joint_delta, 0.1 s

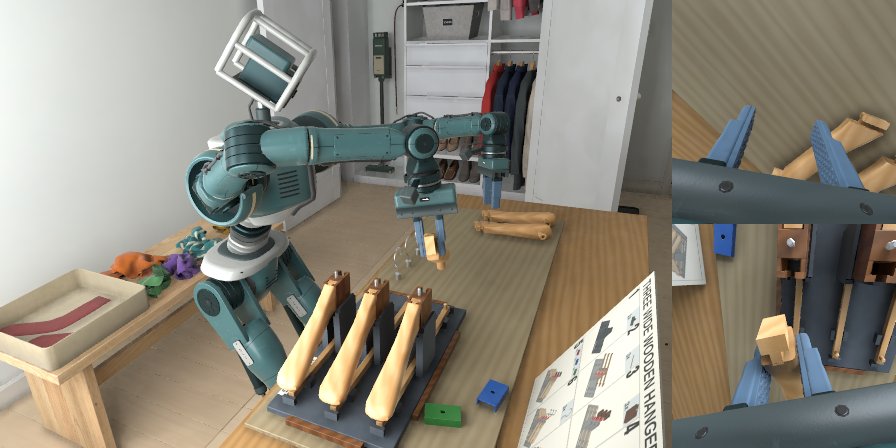R joints 126 32 -121 81 -68 80 115, 553 -213 225, 17 -5 -98, -95 -28 -15, 24. L joints 87 46 -74 76 92 -94 63, 558 271 147, 6 -18 -98, -52 83 -19, 54. Torso joints 347. Base. Camera 837 -1083 678, -45 80 -40, 88 47 -6

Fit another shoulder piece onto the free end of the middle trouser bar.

R462502483415552543532476 L502551448539421576330500 T499 B500500500
